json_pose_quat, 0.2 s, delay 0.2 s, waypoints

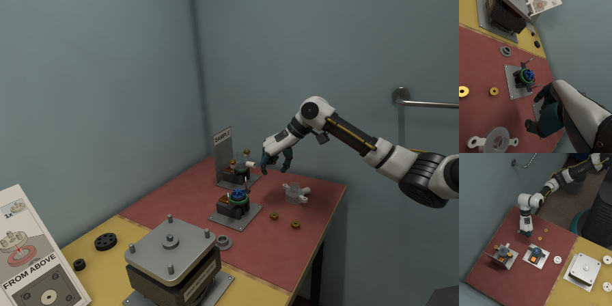R 563 -444 121, 19 -16 -97, 73 68 3, 27, tips 15 18 124, 15 76 125, 6 44 74, -10 40 66, -22 39 60. Base. Camera 232 261 526, 53 -75 -40, -83 -55 -7
{"arm": {"position": [0.563, -0.444, 0.121], "rotation": [0.121, 0.399, 0.908, -0.035], "gripper": 0.027, "thumb": [0.015, 0.018, 0.124], "index": [0.015, 0.076, 0.125], "middle": [0.006, 0.044, 0.074], "ring": [-0.010, 0.040, 0.066], "little": [-0.022, 0.039, 0.060]}, "base": [0.000, 0.000, 0.000]}

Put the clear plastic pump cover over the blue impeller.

{"arm": {"position": [0.539, -0.482, 0.110], "rotation": [0.162, 0.331, 0.928, -0.048], "little": [-0.021, 0.039, 0.060]}}
